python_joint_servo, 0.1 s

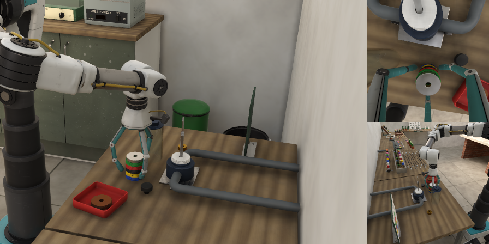R joints 85 43 -103 100 -97 74 -17, 478 -136 25, -1 0 -100, -26 -97 0, 68, tips 0 -41 200, 35 21 199, -35 20 199. Torso joints 389. Base. Camera 918 -1272 739, -23 88 -41, 96 28 5
arm.servo_j([1.492, 0.749, -1.802, 1.739, -1.696, 1.292, -0.291])
arm.gripper.move(0.068)
arm.move_thumb(0.000, -0.041, 0.200)
arm.move_index(0.035, 0.021, 0.199)
arm.move_middle(-0.035, 0.020, 0.199)
torso.move(0.389)
base.move(0.000, 0.000, 0.000)

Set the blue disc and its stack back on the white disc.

arm.servo_j([1.474, 0.742, -1.811, 1.729, -1.712, 1.271, -0.289])
arm.move_thumb(0.000, -0.040, 0.199)
